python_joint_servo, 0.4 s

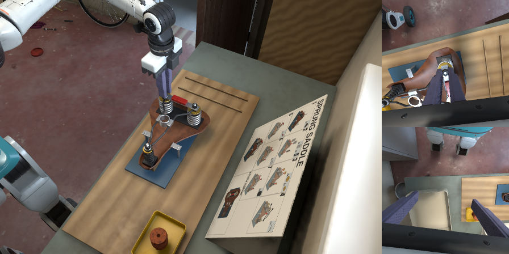R joints 130 14 -91 95 -51 96 -98, 342 -6 389, 0 0 -100, 0 100 0, 128. L joints 64 104 -67 103 96 -86 5, 304 567 166, 1 0 -100, -9 100 0, 14. Torso joints 386. Base. Camera 746 100 870, -34 47 -81, 79 61 2
right.servo_j([2.265, 0.251, -1.585, 1.650, -0.886, 1.669, -1.712])
right.gripper.move(0.128)
left.servo_j([1.113, 1.815, -1.169, 1.793, 1.668, -1.497, 0.088])
left.gripper.move(0.014)
torso.move(0.386)
base.move(0.000, 0.000, 0.000)

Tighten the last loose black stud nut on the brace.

right.servo_j([2.265, 0.250, -1.585, 1.650, -0.886, 1.669, -1.711])
left.servo_j([1.092, 1.813, -1.152, 1.790, 1.667, -1.501, -0.851])
left.gripper.move(0.000)
